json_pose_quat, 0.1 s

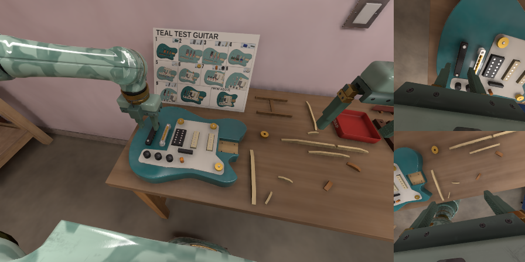R 393 -265 1120, 0 0 -100, 0 -100 0, 110. L 445 230 961, 0 0 -100, 0 -100 0, 40. Base. Head 10 52. Camera 144 13 1358, 61 11 -79, 17 -98 0
{"right": {"position": [0.393, -0.265, 1.120], "rotation": [0.000, 1.000, 0.000, -0.001], "gripper": 0.110}, "left": {"position": [0.445, 0.230, 0.961], "rotation": [0.001, -1.000, 0.002, 0.002], "gripper": 0.040}, "base": [0.000, 0.000, 0.000], "head": [0.174, 0.907]}

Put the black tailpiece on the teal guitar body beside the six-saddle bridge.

{"left": {"position": [0.420, 0.229, 1.002], "rotation": [0.002, -1.000, 0.002, 0.004]}, "head": [0.173, 0.908]}
